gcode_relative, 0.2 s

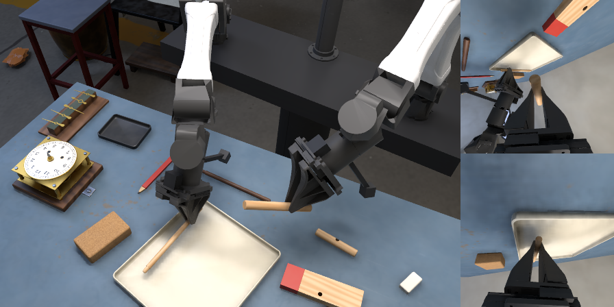R 601 -4 28, 57 12 -81, 5 98 18, 9. L 535 185 142, 72 -47 -50, 62 76 18, 15. Camera 974 328 789, -56 -35 -75, -53 85 0

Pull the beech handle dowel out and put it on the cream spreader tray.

T1 G91 G1 X1.6 Y0.5 Z-8.1 A-0.1 B0.2 C0.0 S0.0
T2 G91 G1 X5.9 Y-2.6 Z-0.8 A-0.3 B0.0 C0.1 S4.7
